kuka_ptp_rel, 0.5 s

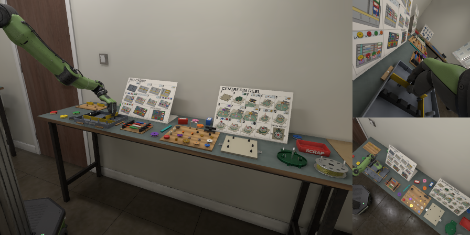R joints 6 38 61 -96 111, 285 -577 44, -18 -4 -98, -60 -79 14, 0, tips 15 39 124, 24 52 126, 6 54 125, -10 43 56. Torso joints 846. Base. Camera -1020 -708 455, 92 -23 -32, -23 -97 3

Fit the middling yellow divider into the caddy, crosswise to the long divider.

PTP_REL {A1 0.32, A2 -0.35, A3 -1.25, A4 1.12, A5 0.06}
